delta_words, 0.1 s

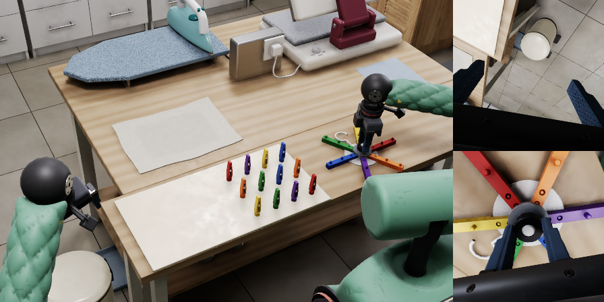R 461 1167 1417, 0 100 1, 9 0 -100, 34. L -298 919 846, 0 91 41, -77 26 -58, 110. Base. Camera 1214, 2 65 76, 100 -3 0

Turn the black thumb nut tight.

R up 1 tipaway 0 open 12 L right 0 B500500500
